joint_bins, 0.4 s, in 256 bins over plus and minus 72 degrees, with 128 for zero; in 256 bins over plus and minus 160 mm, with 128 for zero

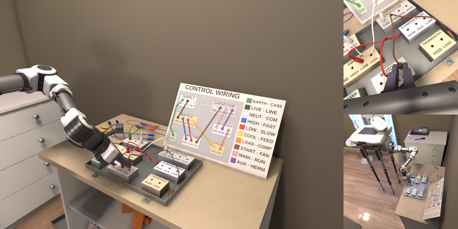R joints -17 88 108 129 -36 -79 -97, 612 -320 69, 58 -27 -77, -42 -91 0, 11. Torso joints 673. Base. Camera 90 -835 560, 78 49 -39, 53 -85 1

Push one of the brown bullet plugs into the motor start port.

129 125 132 126 133 129 128 0 128 128 128 128
